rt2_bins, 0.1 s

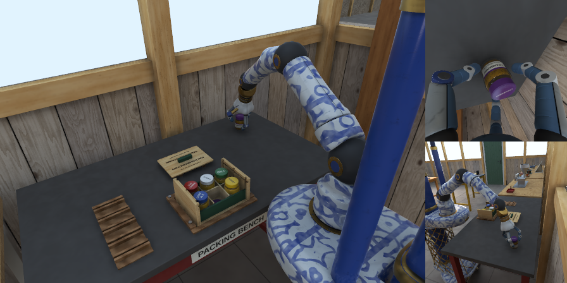R 712 -170 41, 37 -13 -92, 87 -31 39, 64, tips 0 -40 146, 35 20 147, -36 20 146. Base. Camera -234 567 660, 73 -45 -52, -54 -84 -5

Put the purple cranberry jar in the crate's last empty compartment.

0 128 128 128 128 128 128 143 128 131 128 125 127 128 131 127 128 128 128 128
